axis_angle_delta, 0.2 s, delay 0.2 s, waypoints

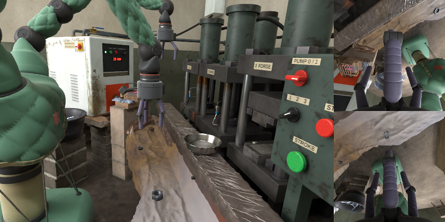R 518 -203 301, 1 0 -100, 17 -99 1, 66. L 640 204 511, 0 0 -100, 0 -100 0, 102. Camera 432 -886 529, 20 95 -26, 98 -20 4

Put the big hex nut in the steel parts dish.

right position: 2.2 -0.2 -12.0; rotation: -0.03 -0.17 0.99 8.1
left position: 0.0 0.0 0.0
